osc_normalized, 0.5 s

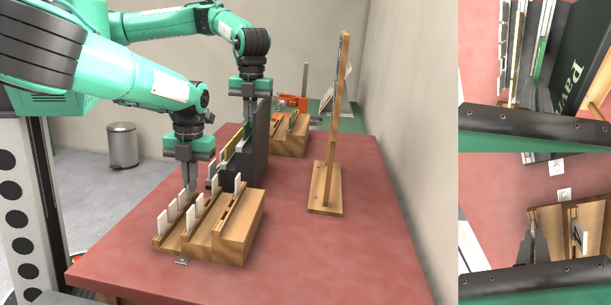R 408 -308 859, 0 0 -100, 94 -34 0, 4. L 567 -138 962, 0 -1 -100, 94 -34 0, 4. Base. Camera 436 -1063 1223, 8 93 -35, 100 -8 2

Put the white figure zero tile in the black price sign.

[0.000, 0.000, 0.000, 0.000, 0.000, 0.000, 1.00, -0.001, -0.002, -0.002, -0.004, 0.004, 0.000, 0.64, 0.000, 0.000, 0.000]
